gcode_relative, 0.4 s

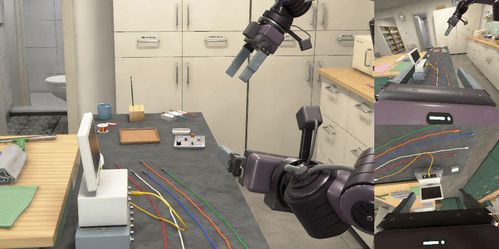R 356 -396 413, 61 7 -79, -1 100 9, 110. L 438 62 367, 3 -99 -10, -98 -1 -21, 110. Camera 683 824 641, -16 -95 -27, -99 17 0

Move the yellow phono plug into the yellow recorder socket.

T1 G91 G1 X30.7 Y-5.7 Z-35.2 A14.8 B5.1 C-21.3 S70.0
T2 G91 G1 X-0.4 Y0.3 Z-0.4
